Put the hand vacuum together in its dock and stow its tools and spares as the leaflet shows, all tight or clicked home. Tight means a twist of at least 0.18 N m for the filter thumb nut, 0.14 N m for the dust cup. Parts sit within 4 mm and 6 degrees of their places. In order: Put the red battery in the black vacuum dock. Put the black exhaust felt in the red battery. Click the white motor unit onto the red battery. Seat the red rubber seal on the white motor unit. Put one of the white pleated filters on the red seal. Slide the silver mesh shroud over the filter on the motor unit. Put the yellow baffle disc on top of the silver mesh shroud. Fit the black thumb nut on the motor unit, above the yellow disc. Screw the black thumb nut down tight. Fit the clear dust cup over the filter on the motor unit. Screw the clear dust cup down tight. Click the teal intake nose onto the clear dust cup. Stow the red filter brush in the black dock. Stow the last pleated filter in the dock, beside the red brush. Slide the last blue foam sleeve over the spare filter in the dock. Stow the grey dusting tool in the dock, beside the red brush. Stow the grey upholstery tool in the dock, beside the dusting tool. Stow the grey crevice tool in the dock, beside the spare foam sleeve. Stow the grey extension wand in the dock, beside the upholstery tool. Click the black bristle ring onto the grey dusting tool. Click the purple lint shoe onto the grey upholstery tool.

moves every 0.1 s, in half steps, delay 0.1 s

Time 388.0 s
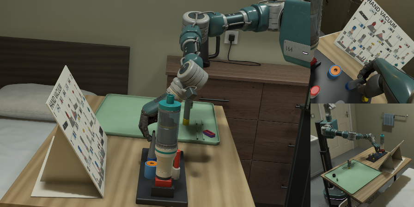C517 R507616560499600501401499490011t515531625i523558625m506556626r490543556l478542551e539542642

Rt500495500i500506500m500507500r500499501l500499501
Rt500494500i500509500m500511500r500499502l500500503
Rt500497500i500507500m500508500r500500505l500499503
Rr500499504l501498506
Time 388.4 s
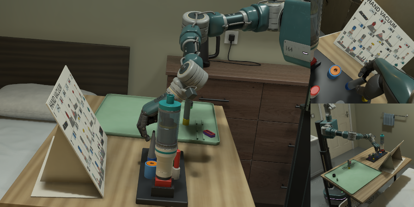C517 R507616560499600501401499490026t515526625i523566625m506567626r490542558l478541553e539542642

Ri501501500r500498507
R501484499t500496500i501504500m500504499r500499505l500500503
R501460499t500491500i500510500m500510499r500500504l500500502
R507436513500498500500t500487500i500513500m500513500r500500502e488462521
